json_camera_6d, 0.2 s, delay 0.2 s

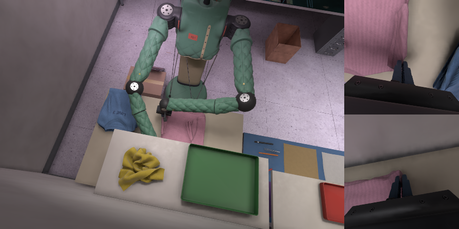R -118 482 1293, -20 88 43, -98 -21 -3, 6. L -69 7 1441, -12 36 92, -98 -22 -4, 4. Camera 1434, 4 -38 -93
{"right": {"position": [-0.118, 0.482, 1.293], "rotation": [-0.060, 0.422, -0.904, -0.977, -0.210, -0.034], "gripper": 0.006}, "left": {"position": [-0.069, 0.007, 1.441], "rotation": [-0.186, 0.906, -0.379, -0.975, -0.218, -0.043], "gripper": 0.004}}

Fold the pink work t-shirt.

{"right": {"position": [-0.094, 0.484, 1.282], "rotation": [-0.038, 0.419, -0.907, -0.973, -0.221, -0.061], "gripper": 0.007}, "left": {"position": [-0.016, 0.008, 1.418], "rotation": [-0.184, 0.907, -0.379, -0.962, -0.245, -0.118], "gripper": 0.000}}
